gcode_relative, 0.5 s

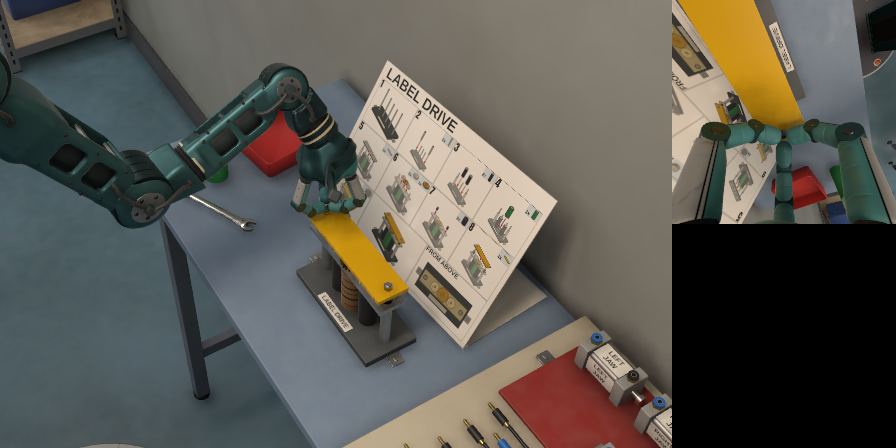R 547 -55 165, 0 1 -100, -54 84 1, 8, tips 0 -13 136, 10 6 136, -11 6 137. Base. Camera -37 -922 1263, 39 56 -74, 82 -57 1

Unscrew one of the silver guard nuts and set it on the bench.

G91 G1 X0.1 Y-0.6 Z-18.6 A0.2 B-0.3 C-14.8 S9.6
M100 (thumb) 0.0 -0.8 1.1
M100 (index) 1.2 -0.1 -0.3
M100 (middle) -1.4 0.1 0.2
